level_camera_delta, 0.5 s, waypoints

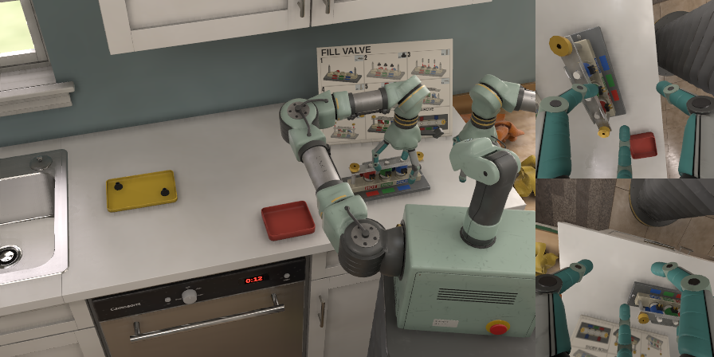R 519 1163 1262, -1 100 0, -100 -1 4, 90, tips 0 -58 147, 43 25 147, -43 25 147. L 329 1168 1271, -1 100 -1, 49 0 -87, 89, tips 0 58 147, 43 -25 147, -43 -25 147. Base. Camera 1312, -1 69 73, 100 2 0

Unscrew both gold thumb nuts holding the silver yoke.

R509512506500499499459t500520500i481489500m519489500 L508507503500500499460t500481500i481511500m519511500 B500500500
